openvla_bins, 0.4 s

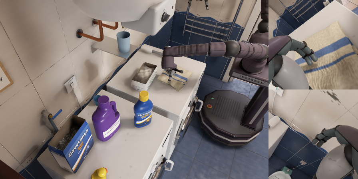R 481 -619 1508, 0 68 73, -87 -36 34, 114, tips 15 -25 137, 23 109 141, 6 109 141, -9 32 70, -22 32 63. L 271 -88 1469, 3 65 76, -41 70 -58, 69, tips 15 0 140, 23 -84 141, 6 -83 141, -9 -32 70, -22 -32 62. Camera 1899, 0 -68 -73

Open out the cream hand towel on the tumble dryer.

128 128 128 128 128 128 255 128 128 128 128 128 128 128 128 128 128 128 128 128 128 128 127 126 130 128 131 133 172 128 133 128 128 123 128 128 123 128 128 128 128 128 128 128
